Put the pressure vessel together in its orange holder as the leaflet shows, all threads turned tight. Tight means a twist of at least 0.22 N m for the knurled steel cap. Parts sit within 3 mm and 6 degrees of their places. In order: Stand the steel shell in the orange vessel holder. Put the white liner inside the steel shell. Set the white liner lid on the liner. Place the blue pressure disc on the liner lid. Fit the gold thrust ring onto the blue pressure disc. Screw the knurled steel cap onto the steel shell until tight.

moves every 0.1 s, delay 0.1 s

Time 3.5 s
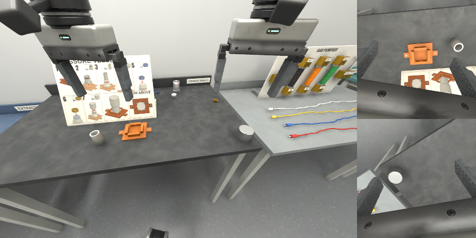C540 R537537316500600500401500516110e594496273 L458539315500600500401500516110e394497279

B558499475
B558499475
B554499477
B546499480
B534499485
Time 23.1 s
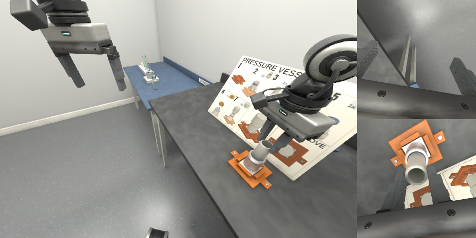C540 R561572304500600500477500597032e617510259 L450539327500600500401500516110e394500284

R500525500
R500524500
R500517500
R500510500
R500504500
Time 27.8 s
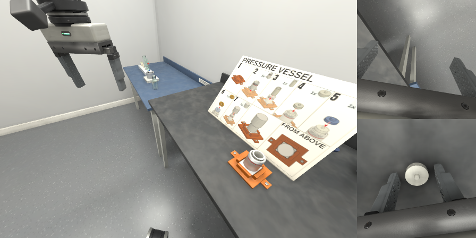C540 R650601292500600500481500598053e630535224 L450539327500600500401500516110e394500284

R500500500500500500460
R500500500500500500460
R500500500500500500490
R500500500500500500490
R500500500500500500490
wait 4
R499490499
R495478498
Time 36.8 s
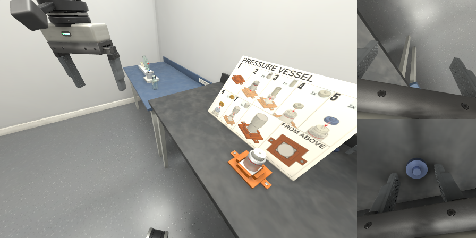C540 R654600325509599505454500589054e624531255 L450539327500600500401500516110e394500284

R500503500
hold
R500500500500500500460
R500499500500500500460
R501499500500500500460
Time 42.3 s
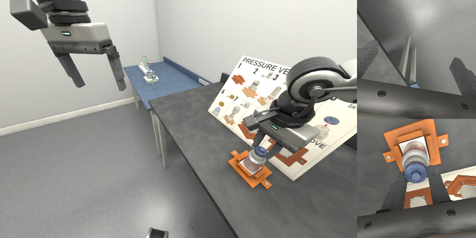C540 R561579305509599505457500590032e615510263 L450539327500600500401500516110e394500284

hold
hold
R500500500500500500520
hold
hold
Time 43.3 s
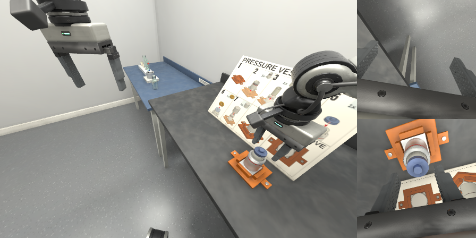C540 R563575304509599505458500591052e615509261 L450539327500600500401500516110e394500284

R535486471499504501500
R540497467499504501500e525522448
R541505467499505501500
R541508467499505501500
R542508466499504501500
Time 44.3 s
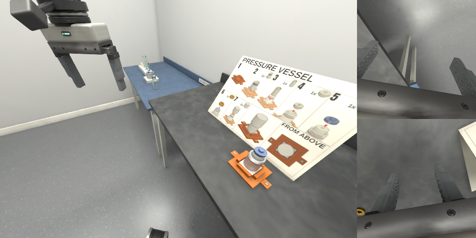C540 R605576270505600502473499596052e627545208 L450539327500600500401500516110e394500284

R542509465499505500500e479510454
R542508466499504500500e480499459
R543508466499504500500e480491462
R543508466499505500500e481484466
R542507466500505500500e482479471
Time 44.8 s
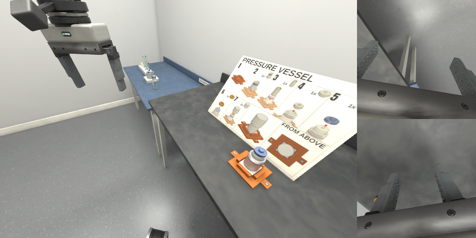C540 R629581249502600501482500598052e614548182 L450539327500600500401500516110e394500284

R541508467500504501500e485474477
R541508468499504501500e489478484
R540509468499505500500e493491492
R537513470500504500500
R533519474500504500500
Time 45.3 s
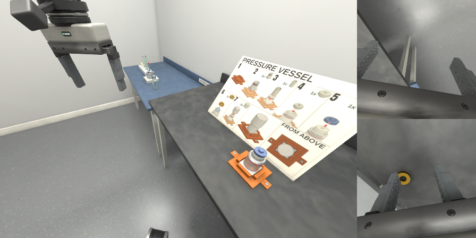C540 R649586233501600500490500599052e609541174 L450540327500600500401500516110e394500284

R524522480500503500500
R514522489500502500500
R506516495
R502507499499501500500
Re501503501
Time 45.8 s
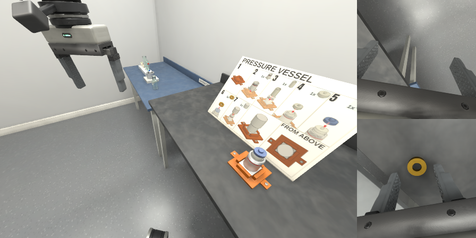C540 R659596226500600500494500600052e608541174 L450540327500600500401500516110e394500284

R500500500500500500500
hold
hold
R499507501
R499513500
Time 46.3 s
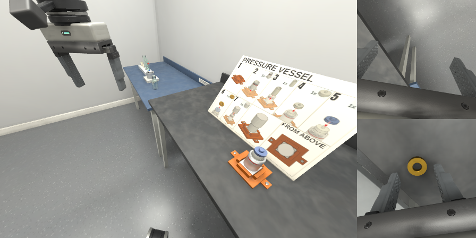C540 R659596226500600500494500600052e609541174 L450539327500600500401500516110e394500284

R500515500
R500513500
R500508500
hold
hold
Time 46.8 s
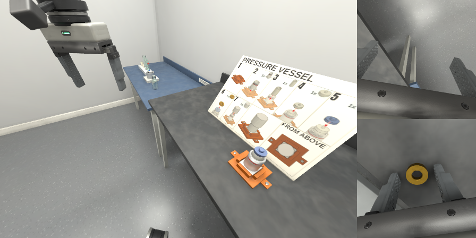C540 R659602226500600500494500600052e609542174 L450539327500600500401500516110e394500284

R500500500500500500460
R500500500500500500460
R500500500500500500460
hold
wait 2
R497489502e499500499
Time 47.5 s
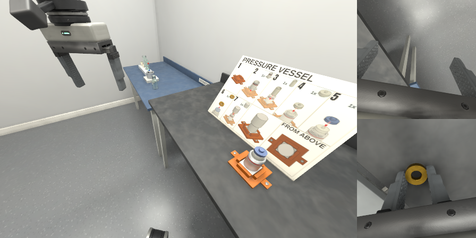C540 R659602226500600500494500600031e609542174 L450539327500600500401500516110e394500284

R493477506e499499499
R482471515e500498500
R470471524
R461477531500501500500
R458484534e507498507
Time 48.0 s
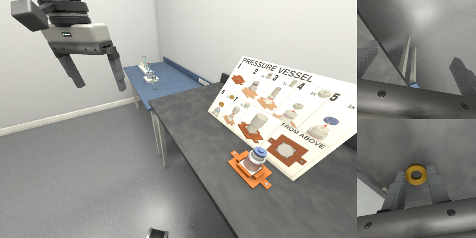C540 R649590234500600500494500600031e608541174 L450540327500600500401500516110e394500284

R457489535e510500510
R457490535e514500517
R456491535e516499519
R456491536e519497525
R456491535500501501500e521496531
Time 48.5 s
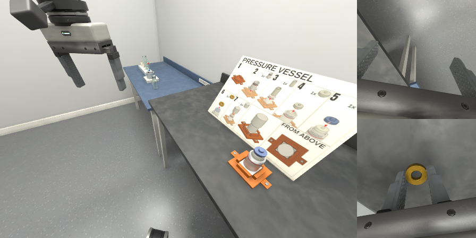C540 R625584253501600500495500600031e615540181 L450539327500600500401500516110e394500284

R457490535e523495538
R457490535e522494543
R456491535e520495551
R457490536
R457491535500501500500
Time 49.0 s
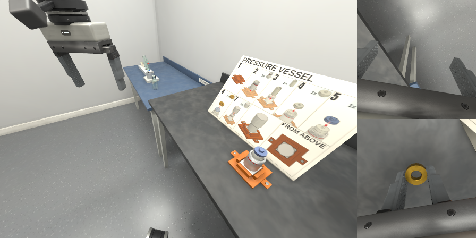C540 R601578272500600499496501600031e626537203 L450539327500600500401500516110e394500284

R456491535
R456490535
R457491535e495488562
R457491535
R458492534501501500500
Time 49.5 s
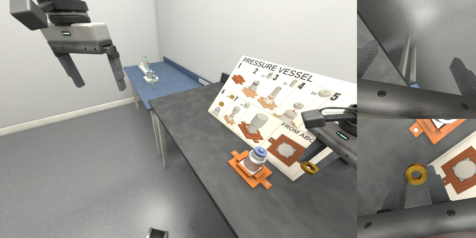C540 R575573293501600499497501600031e627530245 L450539327500600500401500516110e394500284

R461495531
R470501524
R479506516
R490505508
hold
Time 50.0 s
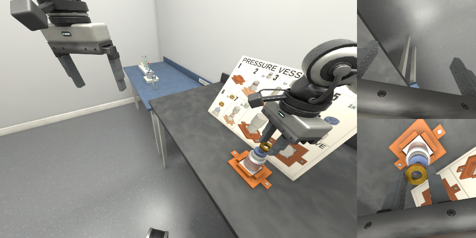C540 R561573304500600500497500600031e620529263 L450539327500600500401500516110e394500284

hold
hold
R500503500
R501507501
R501509501
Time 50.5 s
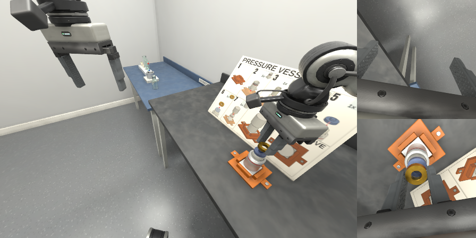C540 R561574304500600500497500600031e619529264 L450539327500600500401500516110e394500284

R500509500
R500507500
R500505500
hold
hold
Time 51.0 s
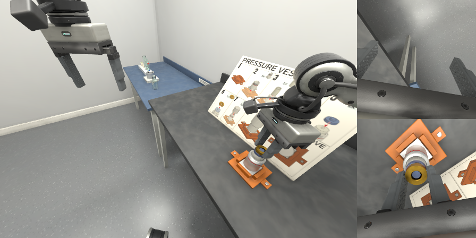C540 R561578305500600500497500600031e620531264 L450539327500600500401500516110e394500284

R500501500500500500540
R500501500500500500540
R500500500500500500528
hold
hold
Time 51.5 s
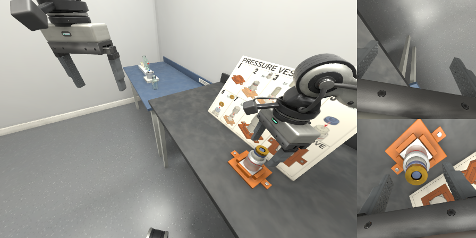C540 R561578305500600500497500600076e620531264 L450539327500600500401500516110e394500284

hold
R500499500
R502493498500499500500
R506486495500498500500
R517484488500494500500
R528487481500489500500
R533493476500487500500
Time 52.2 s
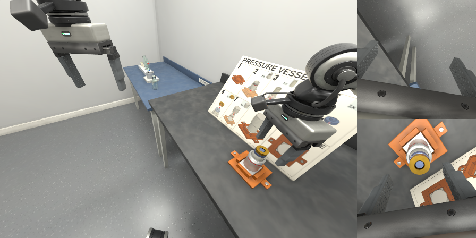C540 R565573302500600500493500600076e622530259 L450539327500600500401500516110e394500283

R532498476499487500500
R526500481499489500500
R517501488500493500500
R508501494500497500500
hold
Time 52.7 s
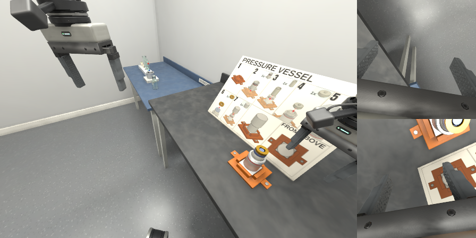C540 R579571291500600500472500596076e628532241 L450539327500600500401500516110e394500284

hold
hold
R500500500 B500500497
B500500485
B500500469
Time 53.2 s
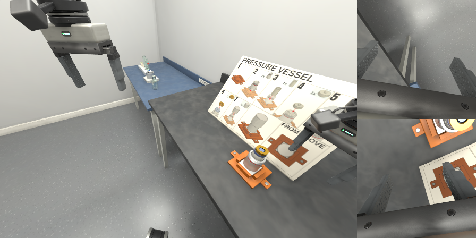C540 R580572291500600500472500596076e629532240 L450539327500600500401500516110e394500284

R501500499 L502500501 B500500454
B500500442
B500500435
R501500500 B500500432
B500500434
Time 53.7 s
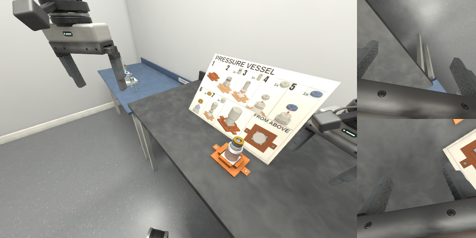C540 R580571291500600500472500596076e629532240 L450539327500600500401500516110e394500284

B500500440
B500500450
R499500500 B500500464
B500500480
L499500500 B497500491
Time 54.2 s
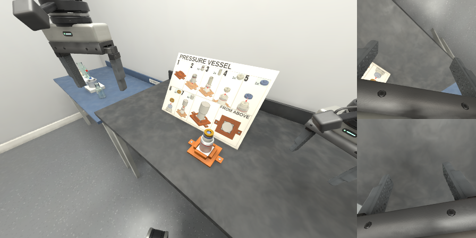C540 R580571291500600500472500596076e629532239 L450539327500600500401500516110e394499284

R499500501 L499500499 B486500491
B470500481
B456501471
R501499497 B448502465
L500500500 B447502465
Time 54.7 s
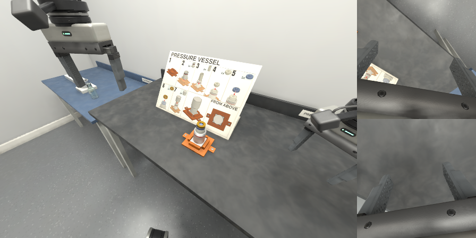C540 R580572291500600500472500596076e628532240 L450539327500600500401500516110e394500284

B452501468
B463501475
B479501486
R499500502 L499501502
hold
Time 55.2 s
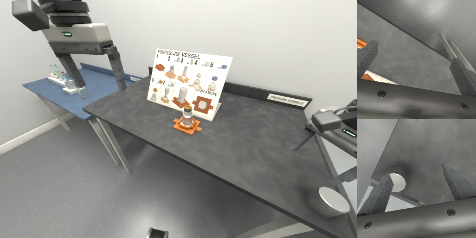C540 R580571291500600501472499596076e629532240 L450539327500600500401500516110e394500285

hold
R500500500
hold
hold
hold
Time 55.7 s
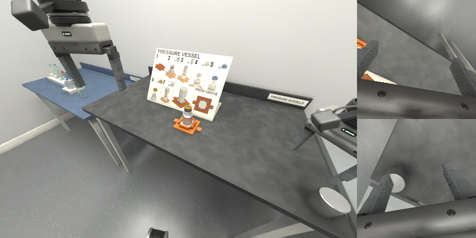C540 R580571291500600500472500596076e629532240 L450539327500600500401500516110e394500284

R506503495500497500500
R514507489500494500500
R523511482500491500500
R529514476500488500500
R530517475500487500500
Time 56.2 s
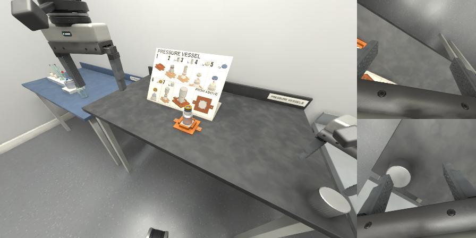C540 R587575285500600500462500592076e630534231 L450539327500600500401500516110e394500284

R527520478500489500500
R518519486500493500500
R509516493500496499500
R504510497
hold
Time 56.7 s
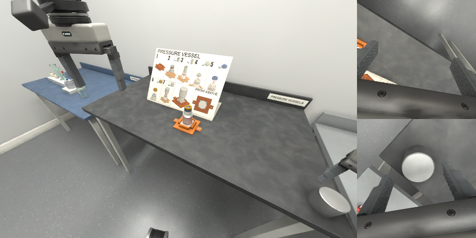C540 R597584277500600500449500586076e629535212 L450539327500600500401500516110e394500284

hold
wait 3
R500500502
hold
hold
hold
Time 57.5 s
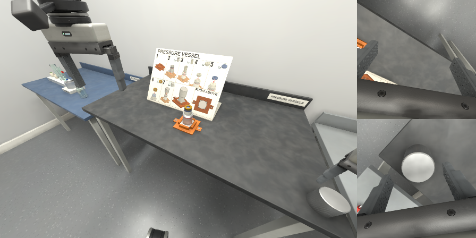C540 R597585277500600500449500586076e629535212 L450539327500600500401500516110e394500284

R500510501
R501521502
R501525501
R501522500
R500513500
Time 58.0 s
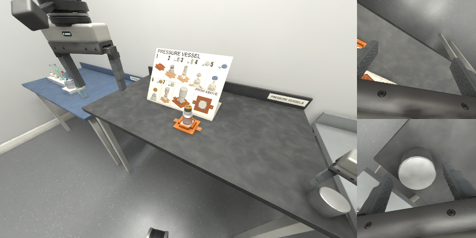C540 R598593278500600500449500586076e629536213 L450539327500600500401500516110e394500284

hold
hold
R500499500500500500460
R500499500500500500460
R500500500500500500460
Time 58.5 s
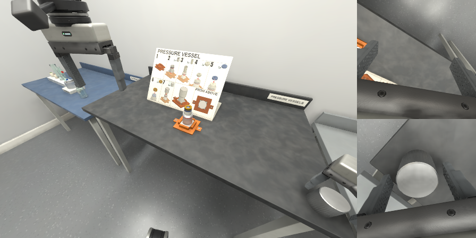C540 R598595278500600500449500586071e629536213 L450539327500600500401500516110e394500284

R500500500500500500490
R500500500500500500490
R500500500500500500490
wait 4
R497490503500499500500
R491480508500497500500
R480474519500493501500
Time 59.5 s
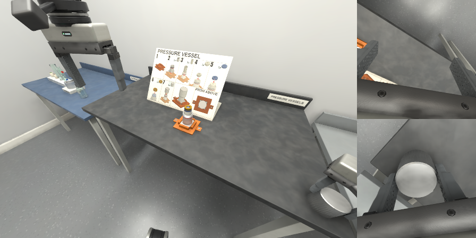C540 R597594278500600500448500586056e629536213 L450539327500600500401500516110e394500284

R470473528500490500500
R464477534500488500500e499496559 Le500500500
R462481535500487500500
R462483536500487500500
R461485536501487500500
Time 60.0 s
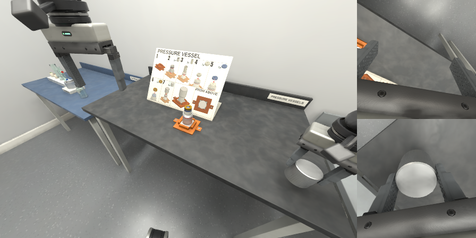C540 R581582293500600499433501574056e629535239 L450539327500600500401500516110e394500284

R461485536501487500500
R461485536500487501500
R461485536500487501500
R461485536501487500500e468489543
R461484536501487500500e464486540
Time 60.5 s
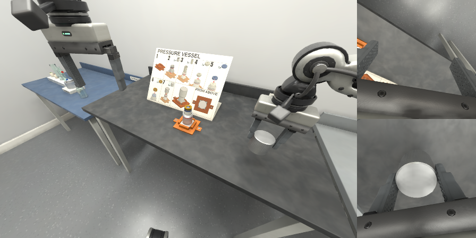C540 R560574313500600499417500556056e616531269 L450539327500600500401500516110e394500284

R461484536501487500500
R462485536501487500500
R462485536501487500500
R462484536500487500500
R462484536501487500500
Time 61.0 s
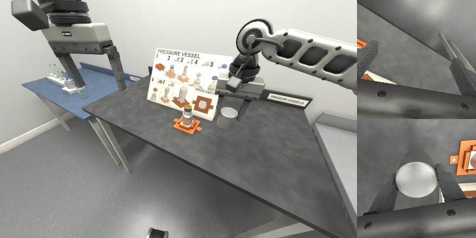C540 R539566332500600499406500533056e594526289 L450539327500600500401500516110e394500284

R462485536501487501500
R463486536501487501500
R466490533501488500500
R469495530501489500500
R477503523501490500500
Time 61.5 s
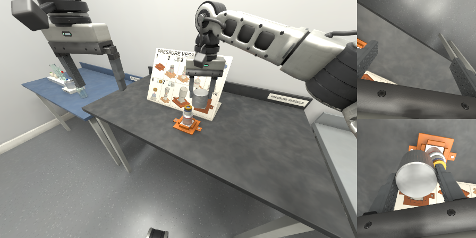C540 R518559351500600499400500510056e564521298 L450539327500600500401500516110e394500284

R486511516501493500500
R495511509501496500500
R499504503
hold
hold
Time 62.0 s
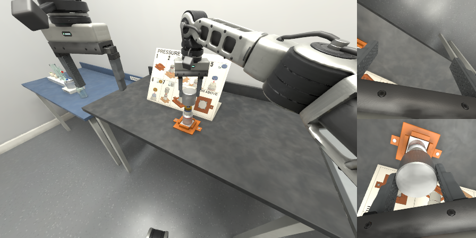C540 R511563358500600500400500498056e549522299 L450539327500600500401500516110e394500284

R500502501
R500505501
R500509500
R500511500
R500513500
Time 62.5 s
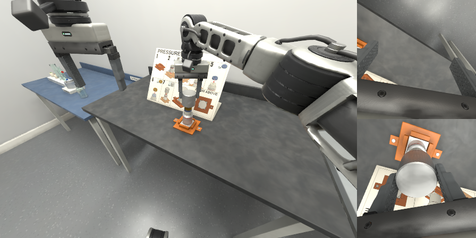C540 R511566359500600500400500498056e549523299 L450539327500600500401500516110e394500284

R500514500
R501515500
R500514500
R500512499
R500509499
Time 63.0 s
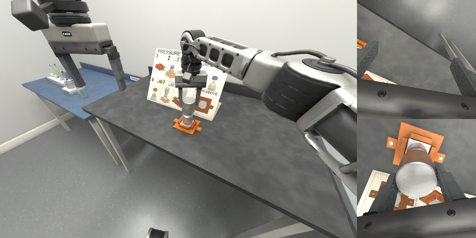C540 R511574359500600500400500499056e551528300 L450539327500600500401500516110e394500284

R500507500
R500505500
R500502500500500499500
hold
hold
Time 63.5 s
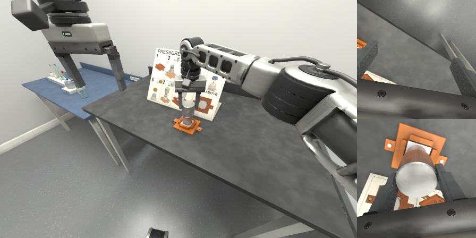C540 R511578359500600500400500499056e552530300 L450539327500600500401500516110e394500284

hold
R501500500500522500500
R501500501500545500500
R501500501500554500500
R501500501500554500500
R501500501500554500500
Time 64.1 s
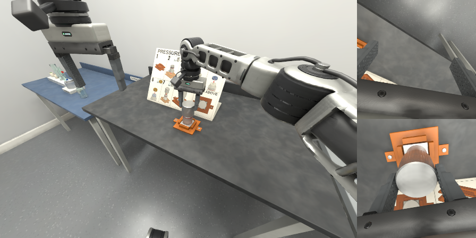C540 R511578359500600500413500549056e552530300 L450539327500600500401500516110e394500284

R502500500500555500500
R502500500500555500500
R502500500500555500500
R502500500500555500500
R502500500500554500500
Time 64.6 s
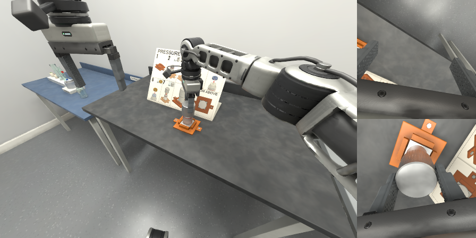C540 R511578359500600500497500600056e553529300 L450539327500600500401500516110e394500284

R502500500500554500500
R502500500500555499500
R502500500500555499500
R502500499500554499500
R502500499500554499500
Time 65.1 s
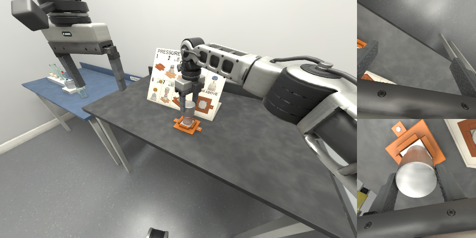C540 R511578359500600500584500555056e553529300 L450539327500600500401500516110e394500284

R502500499500555499500
R502500499500555499500
R501500499500554499500
R501500498500554499500
R501500498500554499500
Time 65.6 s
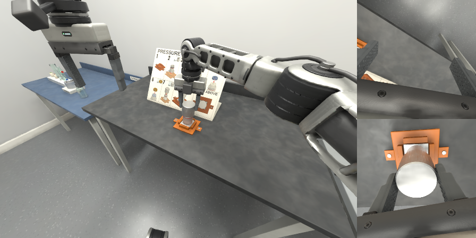C540 R511578359499600500590501457056e554529300 L450539327500600500401500516110e394500284

R501500499499554499500
R500500499499555499500
R500500499499555499500
R500500499500554500500
R500500499500554500500
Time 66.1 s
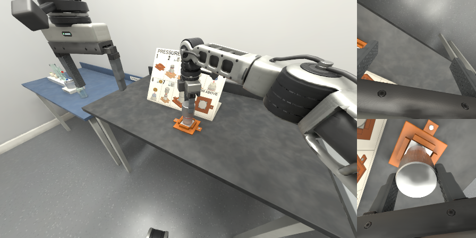C540 R511578359500600500510500401056e553529300 L450539327500600500401500516110e394500284

R500500499500551500500
R500500499500532500500
hold
hold
hold
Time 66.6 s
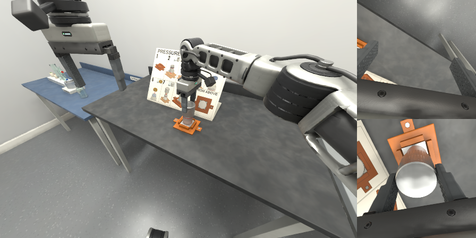C540 R511578359500600500445500417056e553529300 L450539327500600500401500516110e394500284

R500499500500500500500
hold
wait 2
R500499500500500500500
hold
hold
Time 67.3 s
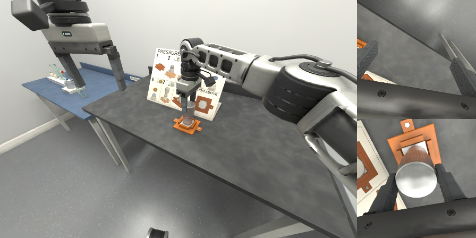C540 R511578359500600500444500417056e552529300 L450539327500600500401500516110e394500284

hold
R500500500500500500511
hold
hold
hold
R500500500500495500500
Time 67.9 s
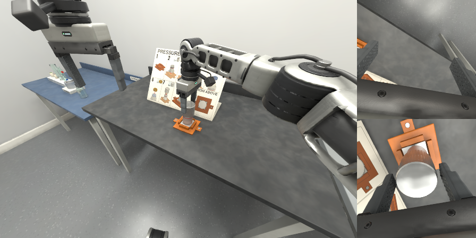C540 R511578359500600500444500417067e552529300 L450539327500600500401500516110e394500284

R500501500500475500500
R500501500500455500500
R500501500500447500500
R500500500500446500500
R500500500500446500500
